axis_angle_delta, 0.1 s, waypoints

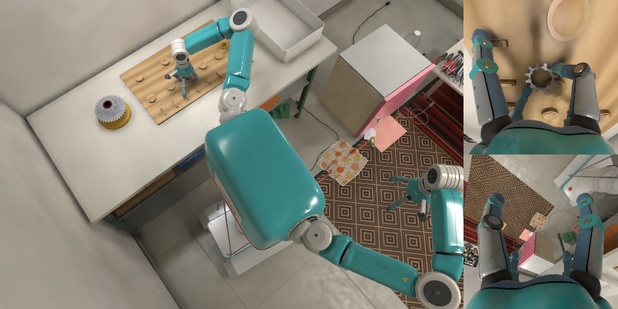R 376 -304 282, 0 0 -100, 0 100 0, 126, tips 0 -73 123, 72 0 123, 0 72 123, -72 0 123. L 4 633 26, 0 1 -100, -82 57 0, 47, tips 0 30 123, 87 0 116, 0 -30 123, -91 0 113. Base. Camera -237 -268 1332, 17 33 -93, 87 -49 -1

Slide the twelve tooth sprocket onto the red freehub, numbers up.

right position: 0.0 0.0 0.0; rotation: -0.37 0.44 0.82 0.2; ring: 0.0 0.0 0.0
left position: 0.0 0.0 0.1; rotation: -0.73 -0.09 -0.68 0.7; gripper: 3.2; thumb: 0.0 -0.3 -0.1; index: 0.0 0.0 0.0; middle: 0.0 0.4 -0.1; ring: -0.1 0.0 -0.1
base: -0.1 0.0 0.0
